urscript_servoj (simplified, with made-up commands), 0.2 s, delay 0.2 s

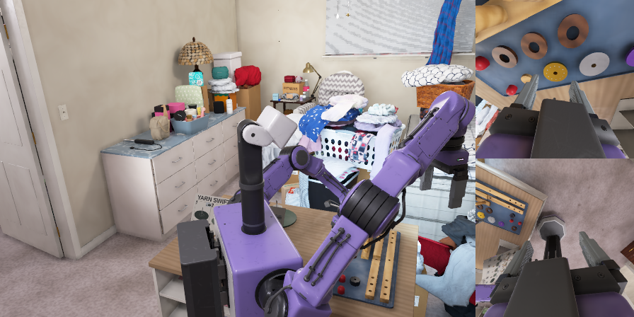R joints 153 9 44 54 28 -140 83, 498 -133 1338, 0 0 -100, 0 -100 0, 94. L joints 123 28 3 79 -28 -58 -42, 530 458 854, -10 23 -97, -92 -40 0, 63. Torso joints 752. Base. Camera -139 -860 1770, 17 92 -34, 98 -20 -6
right: servoj([2.6655, 0.1569, 0.7640, 0.9464, 0.4818, -2.4396, 1.4510])
right: rq_move(0)
left: servoj([2.1412, 0.4966, 0.0545, 1.3849, -0.4953, -1.0159, -0.7342])
left: rq_move(84)
set_torso([0.752])
set_base([0.000, 0.000, 0.0000])

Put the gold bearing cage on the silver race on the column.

right: servoj([2.6646, 0.1563, 0.7639, 0.9449, 0.4829, -2.4406, 1.4514])
left: servoj([2.1200, 0.5010, 0.0587, 1.3725, -0.4993, -1.0026, -0.7419])
set_base([0.000, 0.000, -0.0003])
